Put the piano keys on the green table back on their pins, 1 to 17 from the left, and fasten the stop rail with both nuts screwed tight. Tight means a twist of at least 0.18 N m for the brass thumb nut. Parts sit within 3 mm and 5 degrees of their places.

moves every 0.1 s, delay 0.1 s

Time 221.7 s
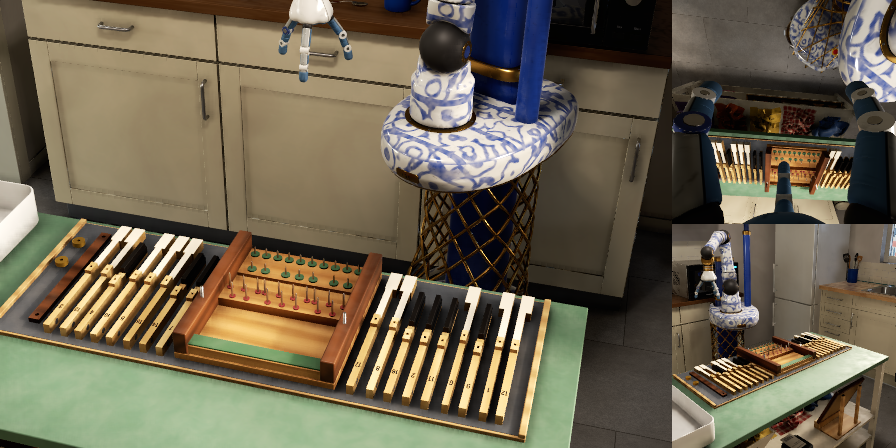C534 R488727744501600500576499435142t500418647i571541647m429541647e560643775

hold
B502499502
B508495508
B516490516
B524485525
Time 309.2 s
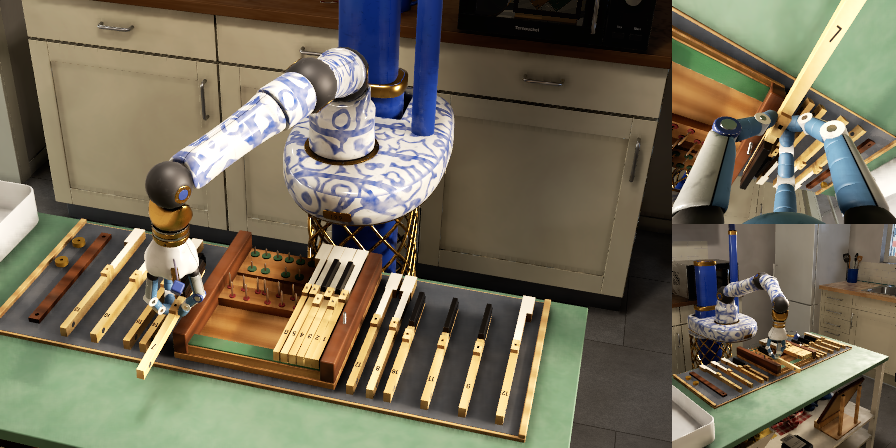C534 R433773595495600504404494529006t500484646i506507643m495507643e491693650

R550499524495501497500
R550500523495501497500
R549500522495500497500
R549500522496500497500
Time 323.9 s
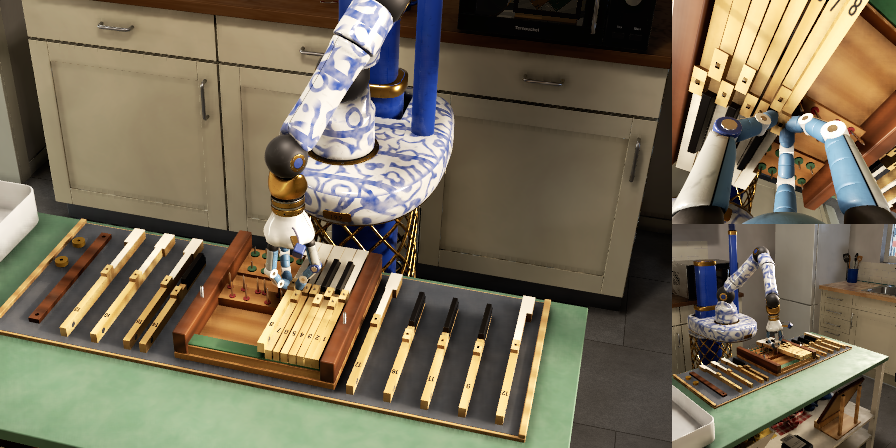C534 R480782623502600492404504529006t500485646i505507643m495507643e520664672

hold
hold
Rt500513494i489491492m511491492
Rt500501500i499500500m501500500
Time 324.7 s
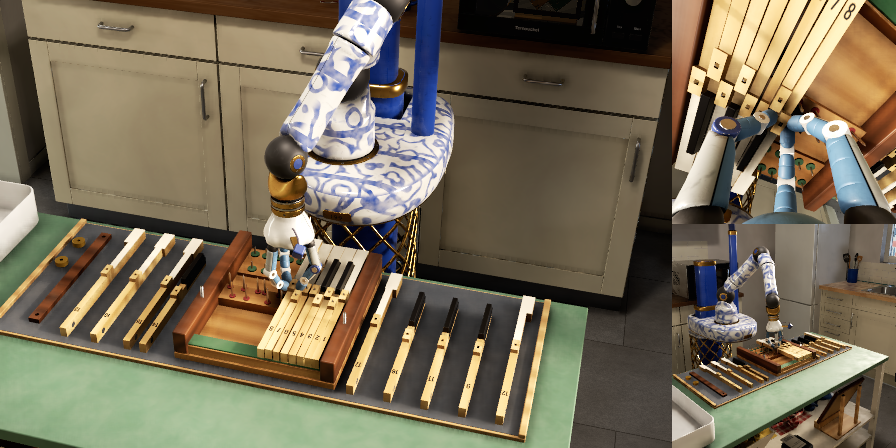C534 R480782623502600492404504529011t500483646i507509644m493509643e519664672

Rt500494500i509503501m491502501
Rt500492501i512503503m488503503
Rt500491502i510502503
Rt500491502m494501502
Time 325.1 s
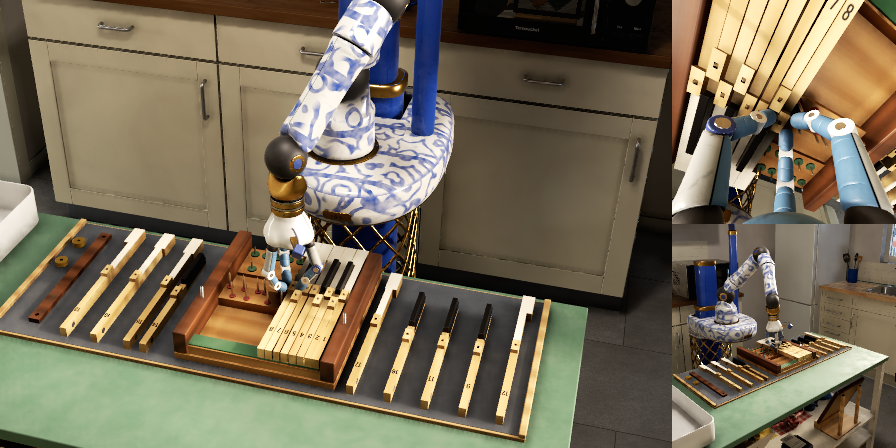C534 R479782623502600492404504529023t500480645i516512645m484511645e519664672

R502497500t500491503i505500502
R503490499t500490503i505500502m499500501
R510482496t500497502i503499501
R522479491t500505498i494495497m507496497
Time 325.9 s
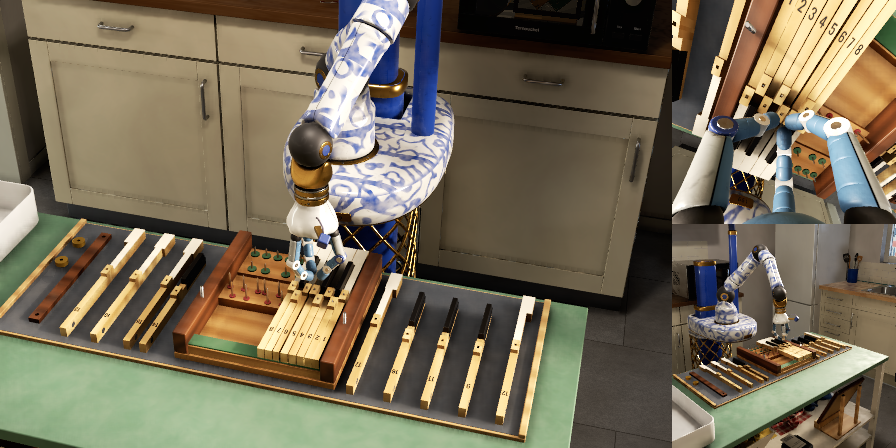C534 R493773618502600493404504529000t500490641i506502639m494503639e527662677

R553500479i511508507
R553500479502500500500m495503503
R553500479
R552500479501500499500
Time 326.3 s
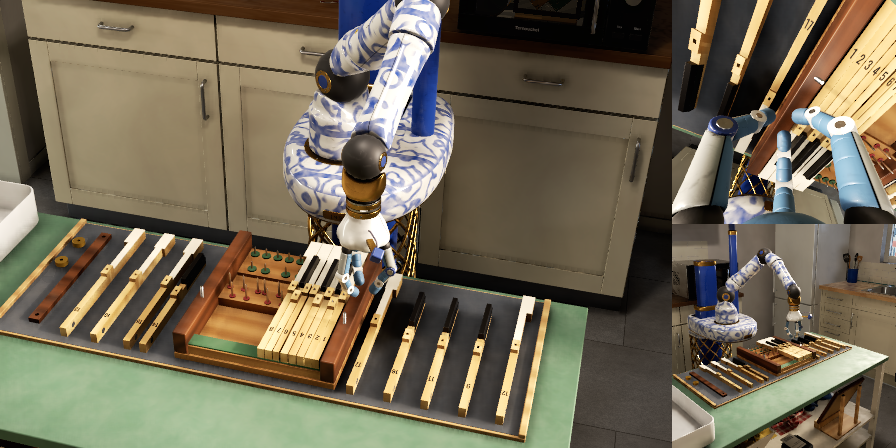C534 R517774608501600496404502529024t500480647i517510647m483510646e541670676

R552499479501500499500
R552499479502500500500
R553500479e519525492
R552500479501500499500e516527490
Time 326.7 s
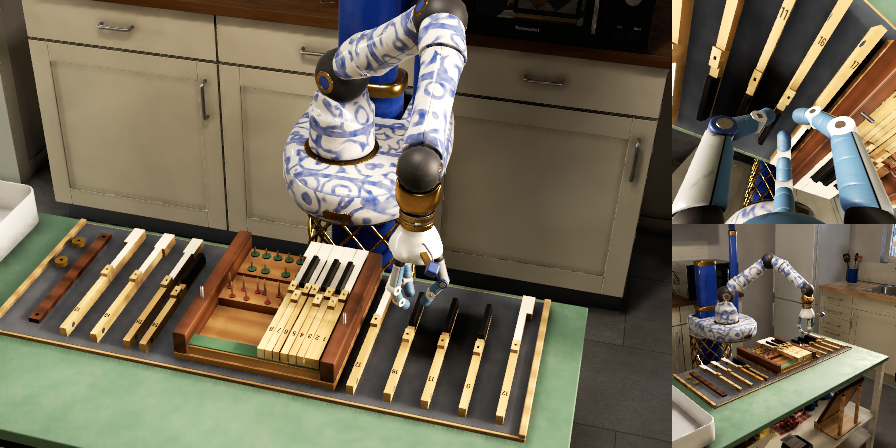C534 R536773600501600499404501529025t500480647i517510647m482510647e547676674

R548504481501500499500
R542512483
R530520488
R515525493
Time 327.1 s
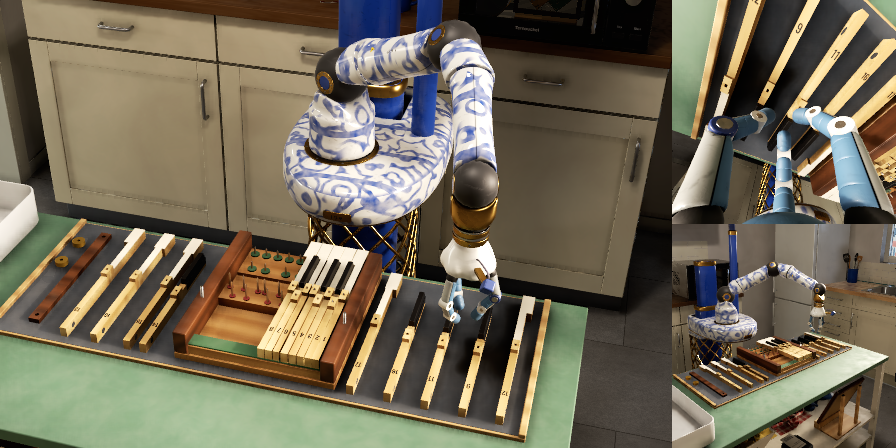C534 R558777592500600501404500529025t500480647i517510647m482510647e553691669

R504524497
R500518499
R500511500
hold
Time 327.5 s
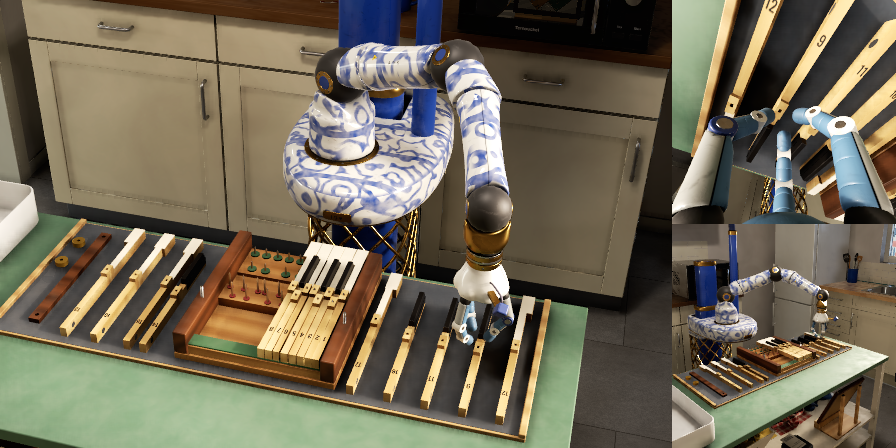C534 R560786591501600501404501529025t500480647i517510647m482510647e554695667

hold
hold
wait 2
R500504500
R499508500
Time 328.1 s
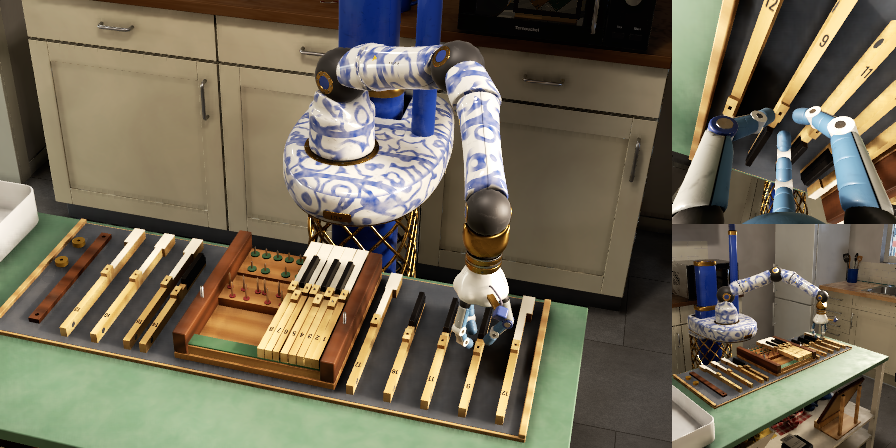C534 R560786591501600500404501529025t500480647i517510647m482510647e554695667

R499511500
R499511500
R500510500
R500507500
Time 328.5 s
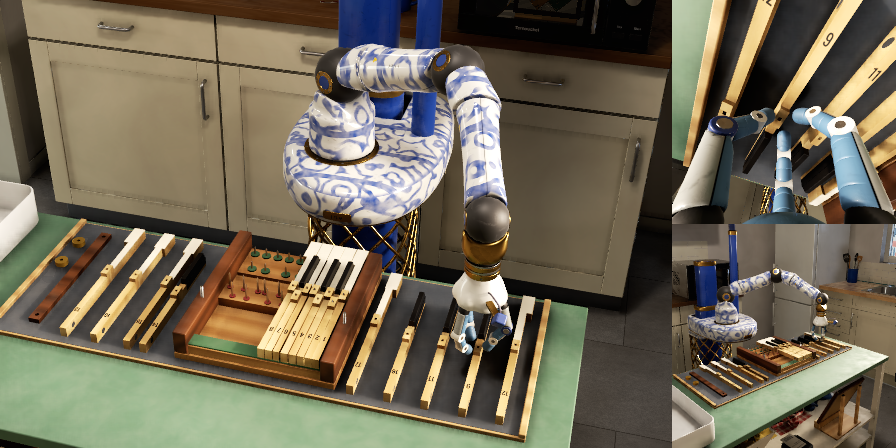C534 R560790591501600501404501529025t500480647i517510647m482510647e554697666

hold
R500501500
Rt500503500i497498500m503498500
Rt500506500i496497500m505497500
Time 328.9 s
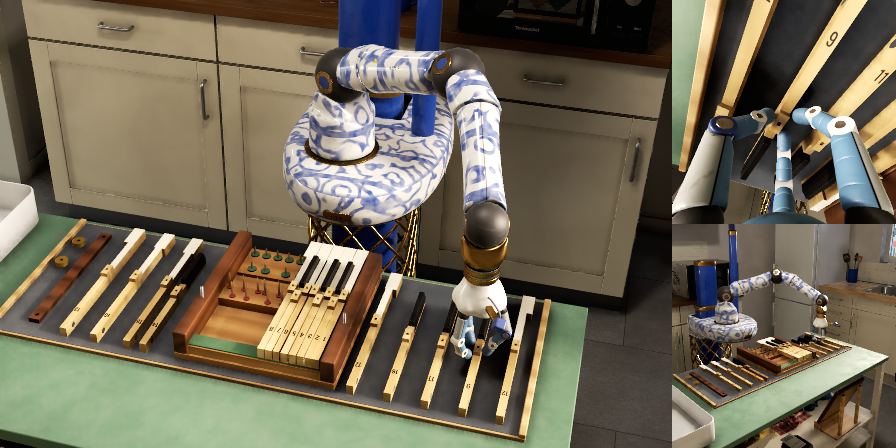C534 R560792591501600500404501529024t500480647i517510647m483510647e554698666

Ri495497500
Rt500501500i495497500m505497500
Rt500506498i494496497m506496497
Rt500516492i484490489m517489489
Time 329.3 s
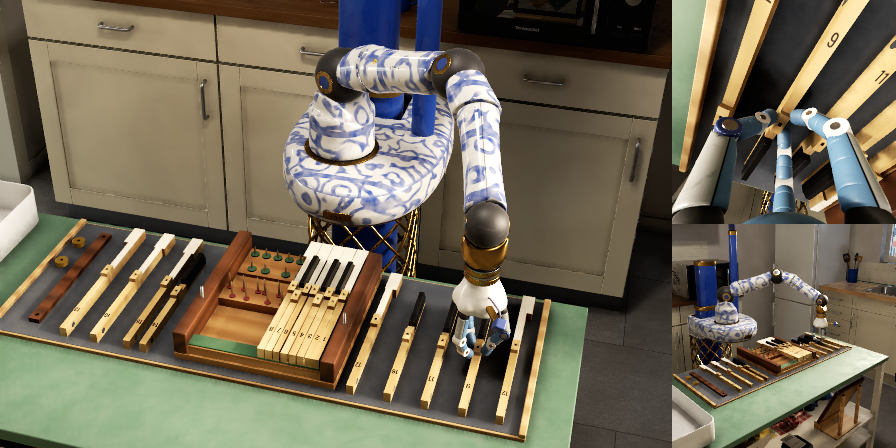C534 R560792591501600500404501529016t500482648i513508647m487508648e554698666

Rt500524486i476485481m524485481
R499497500t500524486i481485485m519485485
R499494500i485485488m514485488
R500489500t500524486i481485485m514484488
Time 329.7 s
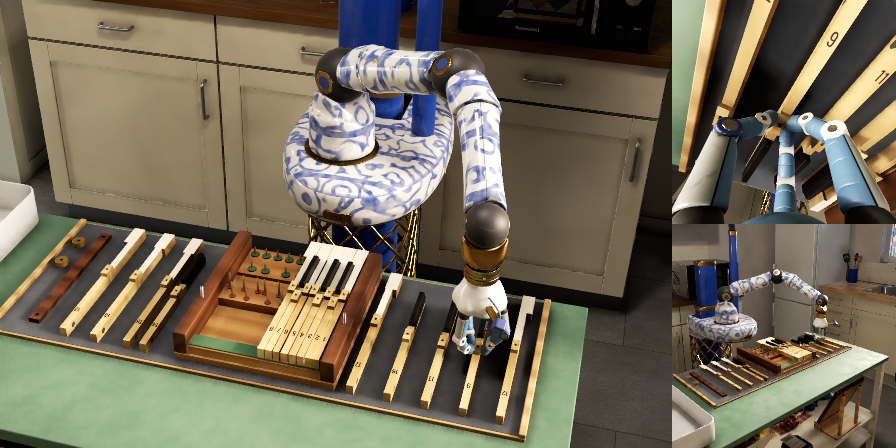C534 R560792591501600500404501529007t500485646i506507643m495508643e554698666

R500484500i481485484m514483487
R500482500t500523486
R499484501t500523487i483485485m513483488
R500489500
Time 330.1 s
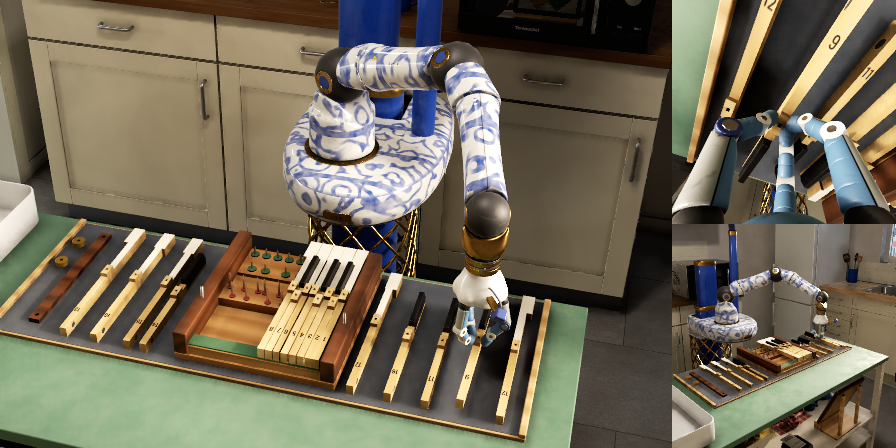C534 R560786591501600500404501529006t500485646i505507643m494507644e553694667

R500493500
Rt500522487i483484485m512482489
hold
Ri484484485m511482489
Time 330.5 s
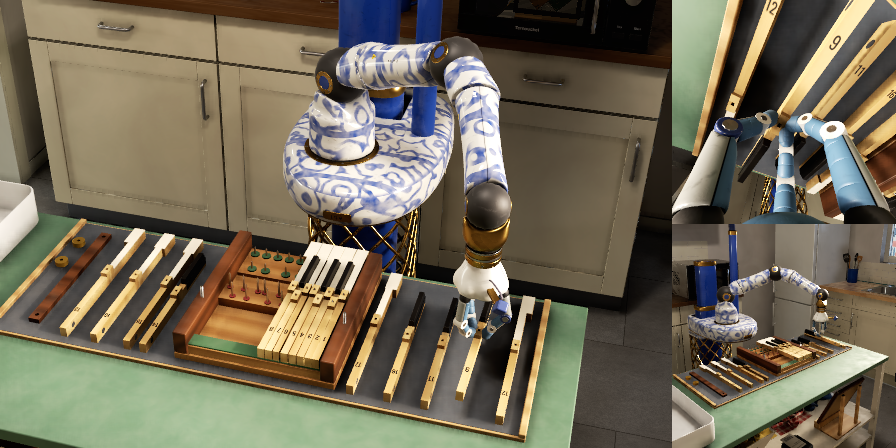C534 R560783591501600500404501529006t500485647i505507643m494507644e553693667

hold
R500498500
R499493500i485484485m510482489
R496485501
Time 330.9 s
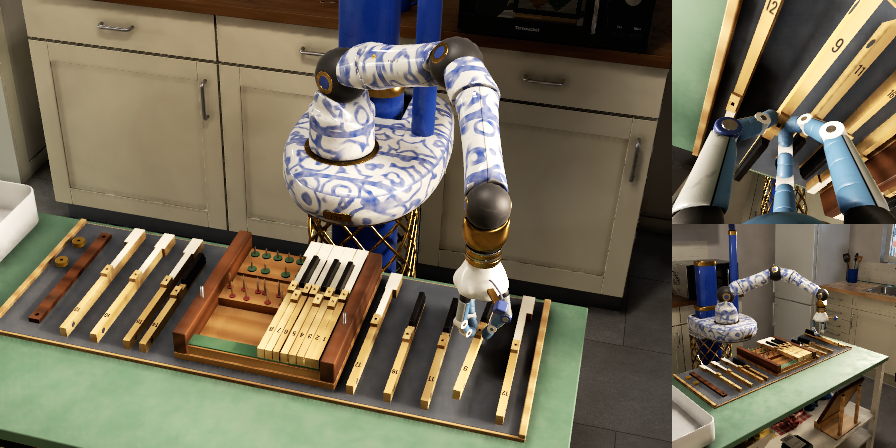C534 R560783591501600500404501529006t500484647i505507643m493506644e553693667

R488476504e497484507
R478470507499499499500t501524486i485483485m510482490e495476511
R466474511
R455481514
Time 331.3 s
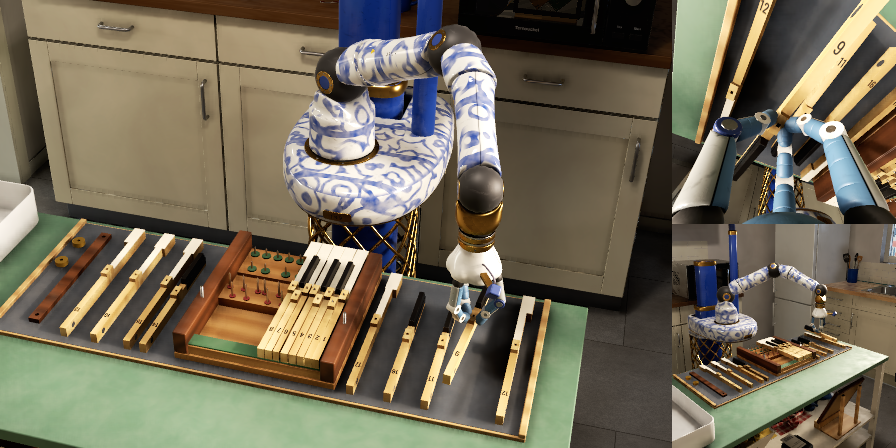C534 R554773593502600499404502528006t500484647i504507643m493506644e551684671

R449489516499500500500
R447495517i486483485m509482490
R448499517499500500500
R447500516498500500500
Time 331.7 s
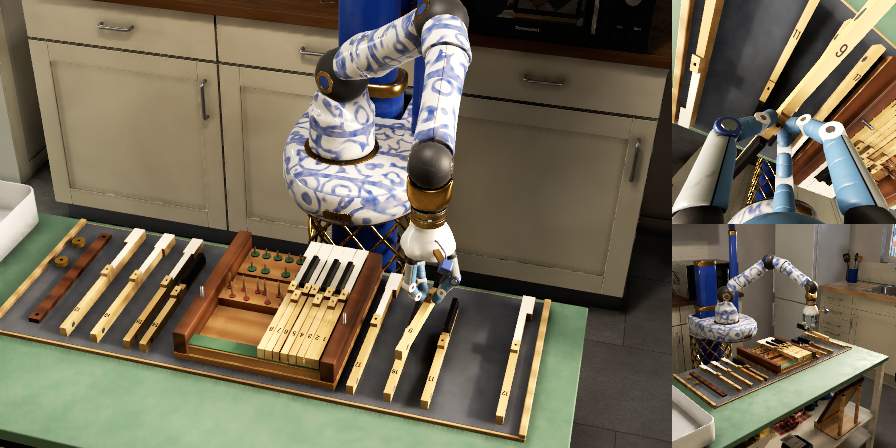C534 R533769599503600498404504528006t500483647i503506642m492505644e543673675

R447499517498499500500t501525485i488483486m509483490e481484503
R447499517499499500500
R448500516499500500500i492483489m509483491
R447500516499500500500
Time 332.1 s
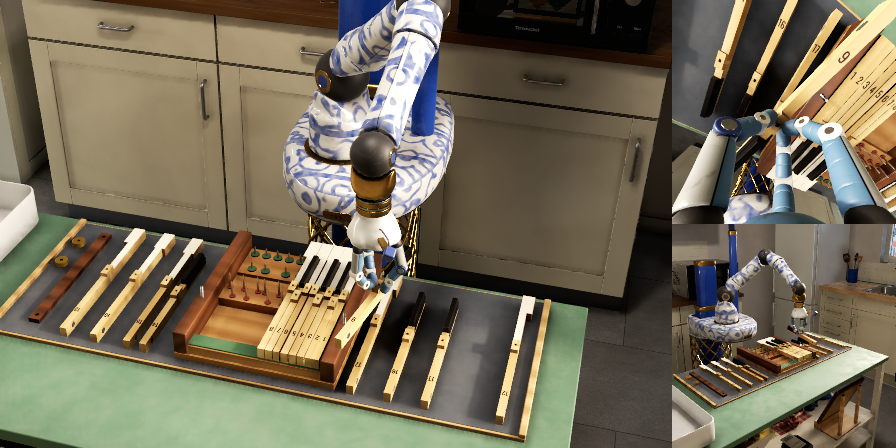C534 R514769605504600495404505527006t500483647i500506641m491504644e537668676

R448499517499499500500
R449500517499499500500i494482490
R452502516499500500500
R456503514499500500500e480498495
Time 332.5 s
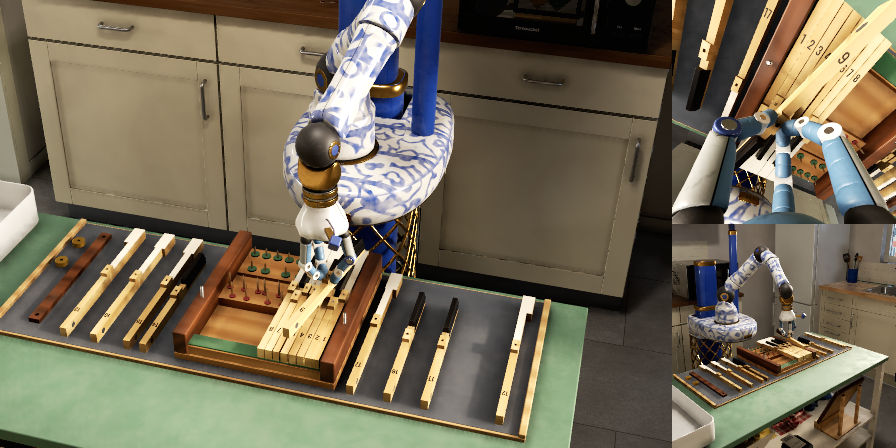C534 R490769613505600493404507526006t500483647i500506641m491504645e523663675

R464505511499500500500i495482490m509485491e484501494
R472507509e487502494
R482508506i496481491m508485492e491503494
R490508503
